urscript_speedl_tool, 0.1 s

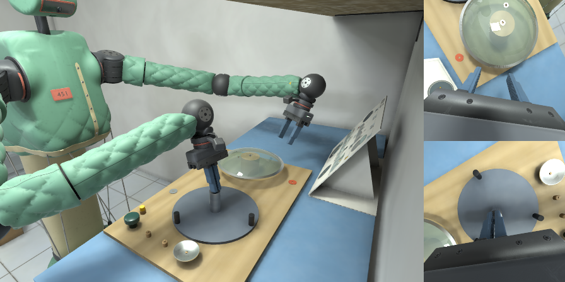R -1 404 611, 21 95 -22, -74 0 -68, 4. L 269 375 887, -41 91 -11, -26 0 97, 57. Base. Camera 1325, -1 39 92, 100 3 0

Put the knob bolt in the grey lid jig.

speedl(in_tool([-0.001, 0.001, -0.009, 0.00, 0.00, 0.00]), a=5) # right
rq_move(255) # right
speedl(in_tool([0.000, 0.000, 0.000, 0.00, 0.00, 0.00]), a=5) # left
rq_move(123) # left
set_base([0.000, 0.000, 0.00])
